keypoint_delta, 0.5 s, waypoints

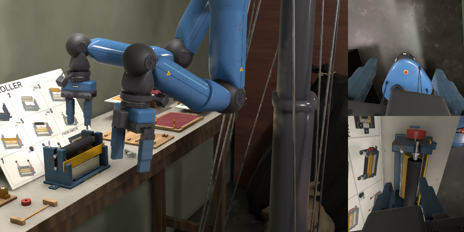R -287 464 1597, -4 100 -5, 97 3 -22, 42. L -100 429 1160, -11 99 -8, -62 0 79, 94. Camera 624, 0 27 96, 100 0 0

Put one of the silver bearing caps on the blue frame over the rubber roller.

R538486644497488444438501513 L501499501499501500499501500
